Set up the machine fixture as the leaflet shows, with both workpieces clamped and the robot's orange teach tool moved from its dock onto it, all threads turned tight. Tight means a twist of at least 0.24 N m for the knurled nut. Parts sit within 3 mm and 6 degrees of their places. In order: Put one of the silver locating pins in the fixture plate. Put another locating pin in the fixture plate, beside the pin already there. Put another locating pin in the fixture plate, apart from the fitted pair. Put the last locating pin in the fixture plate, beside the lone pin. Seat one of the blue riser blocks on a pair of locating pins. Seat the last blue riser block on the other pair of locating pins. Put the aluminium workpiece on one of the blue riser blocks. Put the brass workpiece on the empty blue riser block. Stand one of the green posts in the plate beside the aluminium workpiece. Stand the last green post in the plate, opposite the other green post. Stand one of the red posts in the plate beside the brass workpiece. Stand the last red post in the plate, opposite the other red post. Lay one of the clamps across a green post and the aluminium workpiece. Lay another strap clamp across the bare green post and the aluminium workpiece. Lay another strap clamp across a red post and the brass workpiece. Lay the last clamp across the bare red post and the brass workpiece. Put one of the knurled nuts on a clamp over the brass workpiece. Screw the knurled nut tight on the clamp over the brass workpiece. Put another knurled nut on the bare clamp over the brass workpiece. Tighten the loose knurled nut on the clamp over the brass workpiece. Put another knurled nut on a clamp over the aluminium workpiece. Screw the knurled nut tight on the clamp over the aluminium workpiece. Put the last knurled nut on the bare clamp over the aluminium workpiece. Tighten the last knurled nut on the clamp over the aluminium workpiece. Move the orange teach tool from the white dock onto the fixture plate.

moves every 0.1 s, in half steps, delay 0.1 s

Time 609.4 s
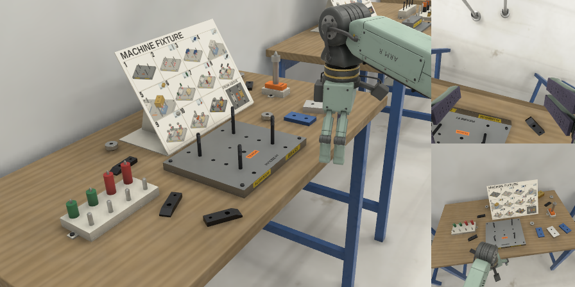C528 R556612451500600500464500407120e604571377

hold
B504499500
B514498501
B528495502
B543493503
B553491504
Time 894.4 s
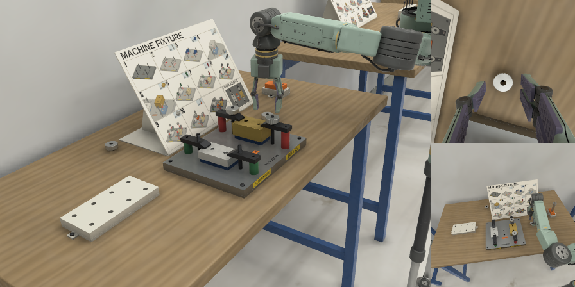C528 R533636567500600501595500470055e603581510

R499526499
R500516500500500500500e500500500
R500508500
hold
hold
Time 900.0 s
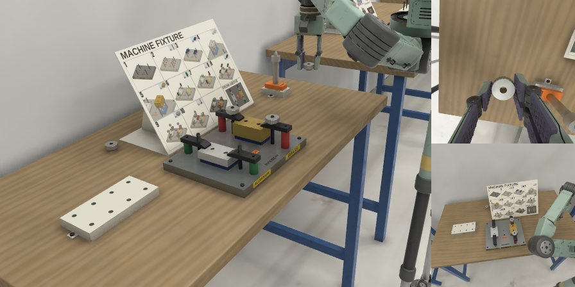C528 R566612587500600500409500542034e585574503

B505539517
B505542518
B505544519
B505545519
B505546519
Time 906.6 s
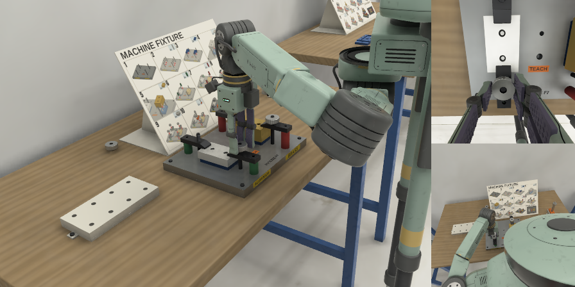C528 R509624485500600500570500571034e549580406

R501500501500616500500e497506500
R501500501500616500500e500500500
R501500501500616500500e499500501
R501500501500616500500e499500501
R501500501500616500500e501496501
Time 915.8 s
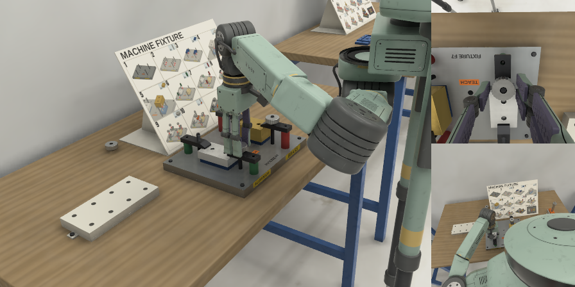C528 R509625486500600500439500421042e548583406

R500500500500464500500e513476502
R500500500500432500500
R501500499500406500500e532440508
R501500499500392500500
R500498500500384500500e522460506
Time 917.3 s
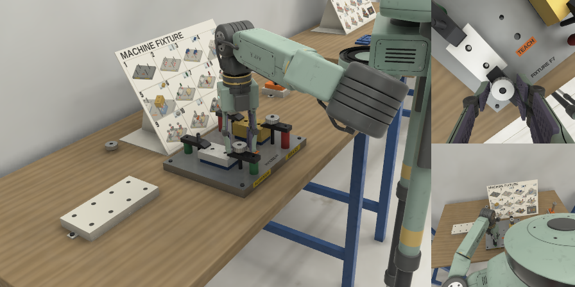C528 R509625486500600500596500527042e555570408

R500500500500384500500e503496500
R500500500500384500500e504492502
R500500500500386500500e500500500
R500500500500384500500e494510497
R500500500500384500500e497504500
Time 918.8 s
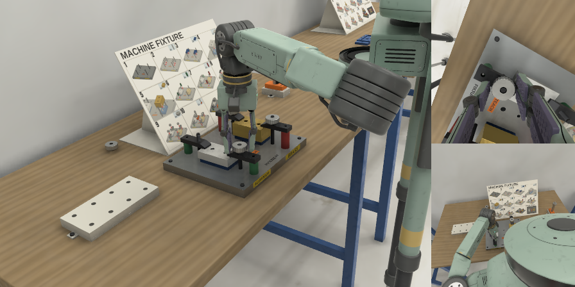C528 R509625486500600500401500516042e555569408

hold
hold
hold
R500498500500506500500
R500498500500536500500e486526494
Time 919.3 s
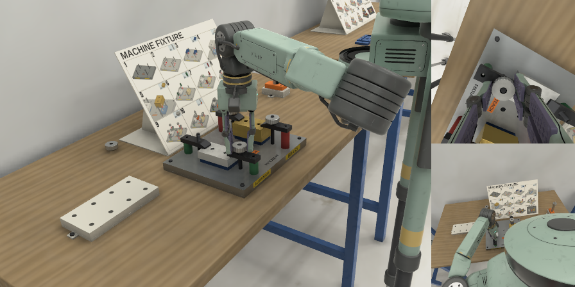C528 R509625486500600500401500515034e555569408

R500500500500570500500
R500500500500596500500
R500500500500608500500
R500500500500614500500e483532497
R500500500500616500500e499500501
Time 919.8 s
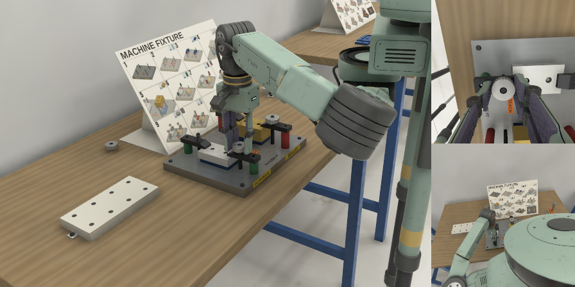C528 R509625485500600500437500578034e549581406

R501500501500616500500e500498500
R501500501500616500500e499500501
R501500501500618500500e503492503
R501500501500616500500e499502501
R501500501499616499500e494504500
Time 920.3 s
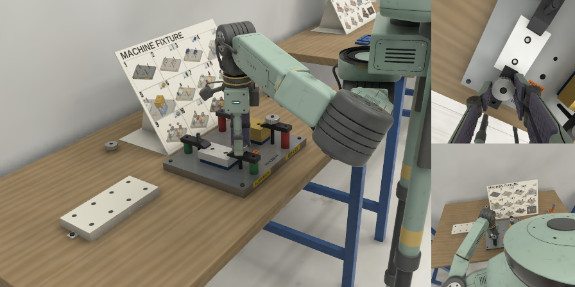C528 R509625485499600500525500597034e550580406

R501500501499616499500e499496501
R501500501500616500500e499500501
R501500501500618500500e500502500
R501500501500618500500e503496500
R501500501500614500500e500500500
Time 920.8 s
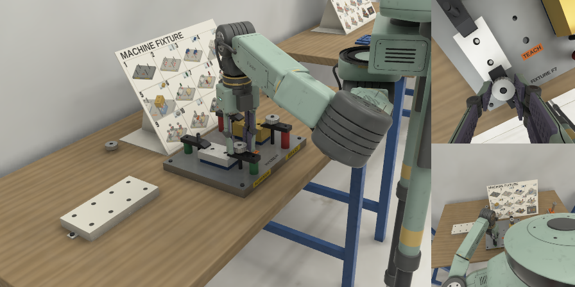C528 R509625485500600500596500527034e549580406

R501500501500616500500e497504500
R501500501500616500500e499500501
R501500501500616500500e499500501
R501500501500616500500e500500500
R501500501500616500500e500500500
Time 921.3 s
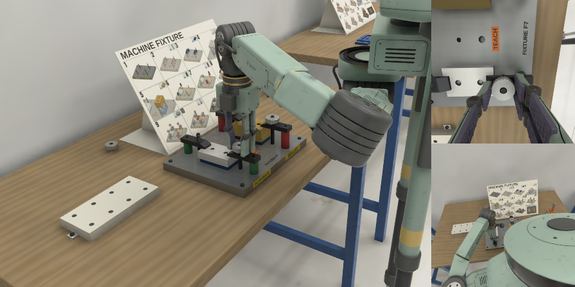C528 R509625486500600500572500430034e549580406

R501500501500616500500e500500500
R503500500500618500500e501500501
R503500500500616500500e501498501
R500500500499604499500e496500501
R500500500499590499500
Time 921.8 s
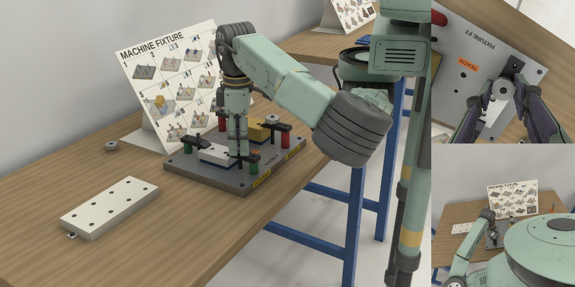C528 R509625486500600500477500403034e549580406

R500498500500554500500
R500498500500520500500
hold
hold
hold
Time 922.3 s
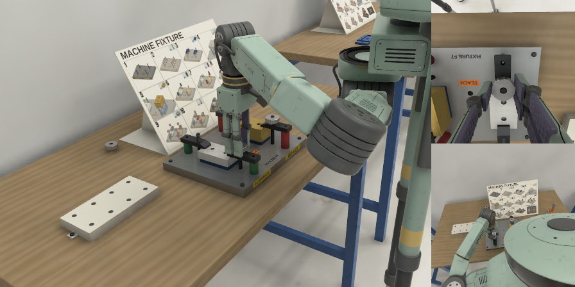C528 R509625486500600500439500421034e547584406

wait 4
R500496500500500500510
R500496500500500500507
hold
hold
R500502500500480500500
R500502500500448500500e520468500
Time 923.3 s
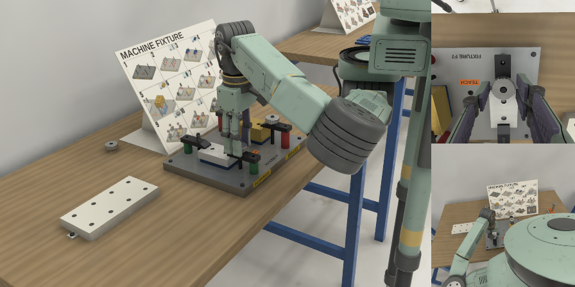C528 R509625486500600500439500421042e547583406

R501500501500416500500
R503498500500398500500
R500500500501388501500
R499500499501386501500e522464506
R500500500500384500500e506492500
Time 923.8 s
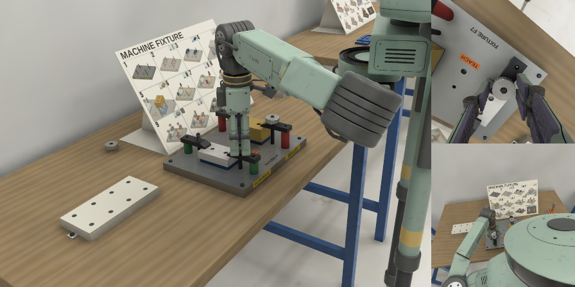C528 R509625486500600500508500400042e554572408

R500500500500386500500e504492502
R500500500500384500500e503496500
R500500500500384500500e500502497
R500500500501382501500e497510497
R500500500500384500500e500504497
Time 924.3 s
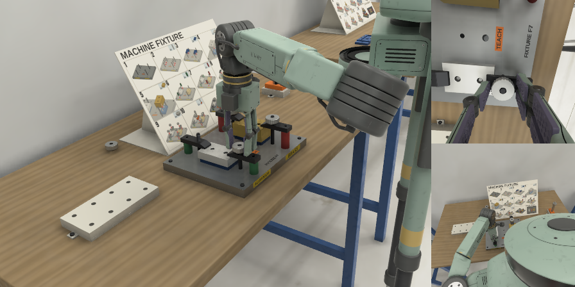C528 R509625486500600500590500456042e555570408

R500500500500386500500e499504499
R500500500500386500500e503496500
R500500500500382500500e504494499
R500500500500382500500e501498499
R500500500500384500500e496510496
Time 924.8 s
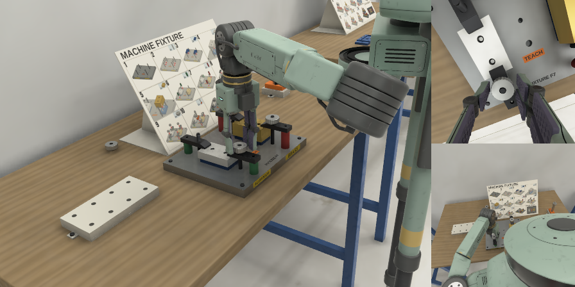C528 R509625486500600500583500556042e555569408

R500500500500384500500e503498500
R500500500500384500500e504494502
R500500500500384500500e500500500
R500500500500382500500e497506497
R500500500500384500500e499502499
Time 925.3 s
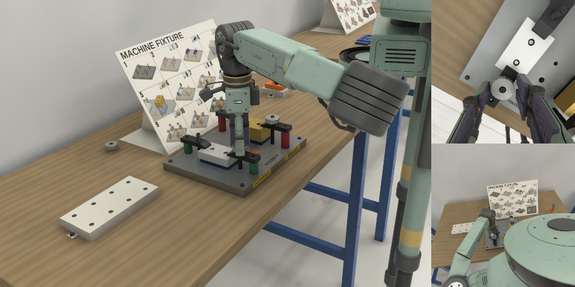C528 R509625486500600500494500600042e555570408

R500500500500382500500e499504499
R500500500500384500500e503498500
R500500500500388500500e504492502
R500500500500400500500e504492502
R500500500500428500500e496508498
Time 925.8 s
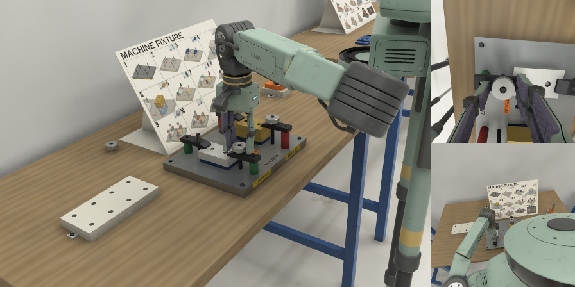C528 R509625486500600500411500547042e555569408

R500500500500464500500
hold
hold
R500500500500502500489
hold
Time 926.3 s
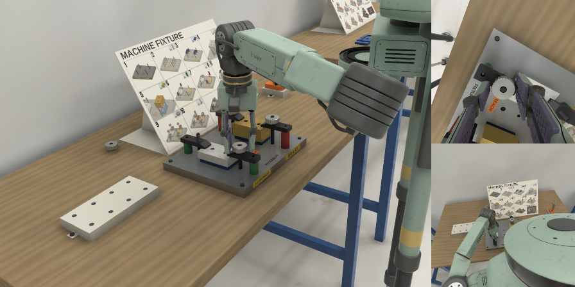C528 R509625486500600500401500516042e555570408

R500500500500500500500
hold
hold
hold
R500500500500518500500
R500500500500552500500
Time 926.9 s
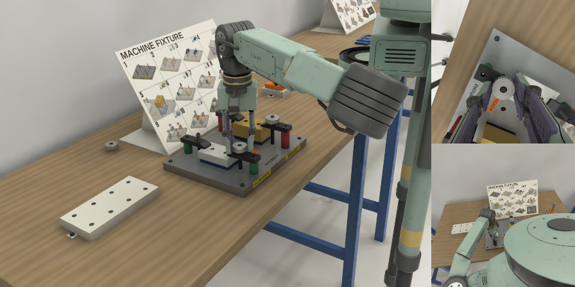C528 R509625486500600500401500517035e554571408

R500500500500584500500
R500500500500602500500
R500500500500612500500e479538495
R499500501500614500500e490516498
R499500501500616500500e497502500
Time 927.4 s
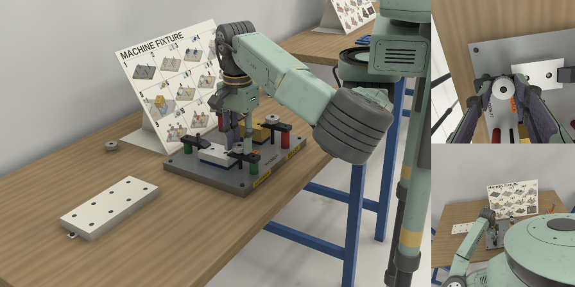C528 R509625486500600500437500578035e549580406

R499500501500618500500e500498500
R499500501500616500500e500498500
R499500501500618500500e497502500
R500500503500616500500e500498500
R500500503500616500500e500500500
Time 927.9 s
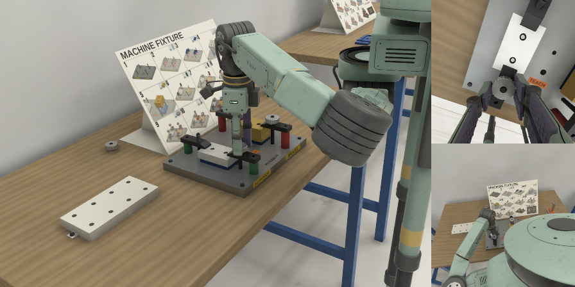C528 R509625485500600500536500593035e549580406

R500500503500616500500e499504499
R500500503500616500500e503494500
R500500503500614500500e501498499
R500500503501614499500e500500500
R501500501501616499500e503498500
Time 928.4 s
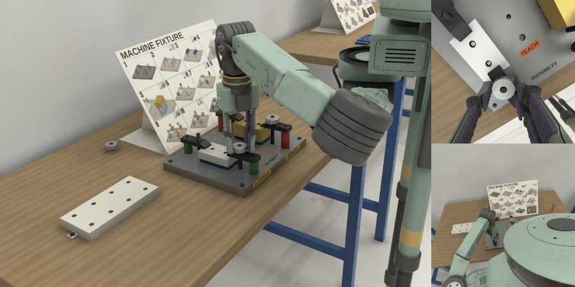C528 R509625485500600499599501517035e549580406

R503500503500618500500e500500500
R503500503500618500500e497504500
R501500501500618500500e501496501
R501500501501616499500e501498501
R501500501499616499500e496506498
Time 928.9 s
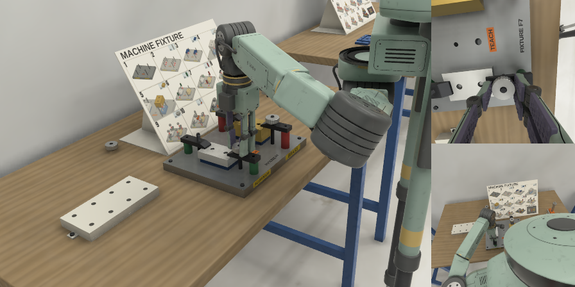C528 R509625486499600500565500424035e549580406

R501500501499618499500e496504498
R501500501500616500500e501496501
R501500501500608500500e503496500
R501500501500598500500
R500500500500572500500e486524500
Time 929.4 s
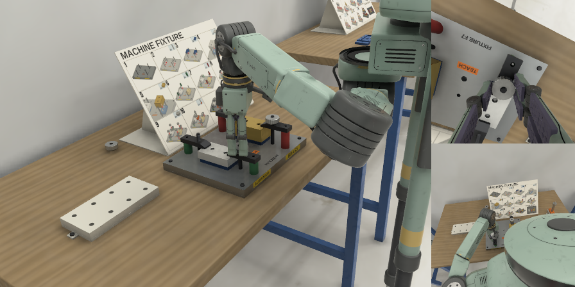C528 R509625486500600500468500405035e549580406

R500500500500536500500
R500500500500510500500
hold
hold
hold
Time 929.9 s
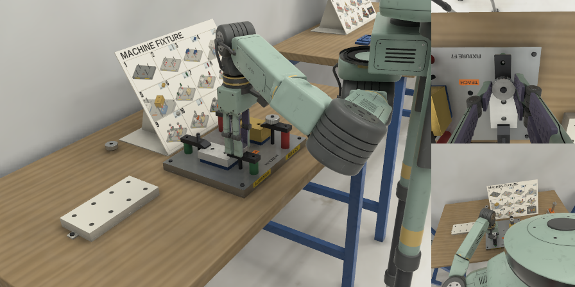C528 R509625486500600500439500421035e547584406

hold
R500502500
hold
hold
R500502500500500500510
R500502500500500500507
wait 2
R500500500500482500500
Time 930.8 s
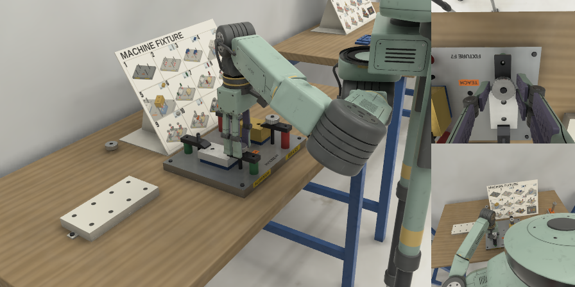C528 R509625486500600500439500421042e547584406

R500500500500448500500
R500500500500418500500
R501500499500400500500e531444506
R500500500500392500500
R500500500500388500500e522460506
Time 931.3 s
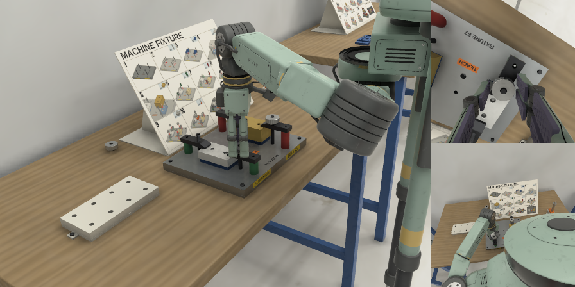C528 R509626486500600500496500400042e551576407

R500500500501388501500e515476505
R500500500501386501500e508492500
R500498500500388500500e497506497
R500500500501388499500e500500500
R500500500501388499500e503496500
